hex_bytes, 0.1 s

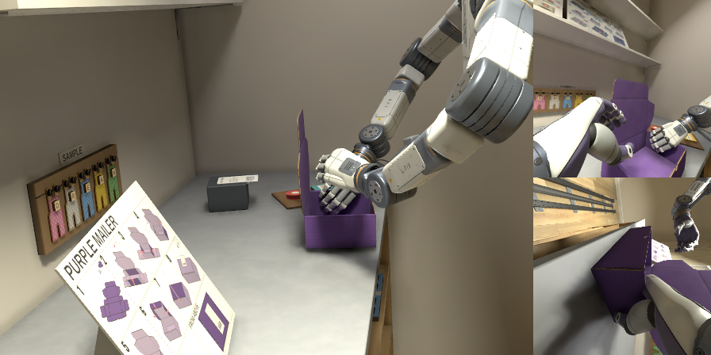R 126 507 1707, -70 72 2, -6 -4 -100, 4, tips 14 38 123, 21 57 124, 5 57 124, -13 58 121, -28 57 110. L 142 354 1443, 3 49 87, 74 57 -35, 37, tips 15 -21 124, 21 -73 125, 4 -73 125, -13 -74 122, -27 -76 109. Base. Camera 1335, -2 23 97, 100 8 0

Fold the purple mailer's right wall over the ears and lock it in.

800800800800800800FFF8008008008008008008008008008008008008008008007C97AF77F85D8B48189B5800800800800800800800800800800800800800800800800800800
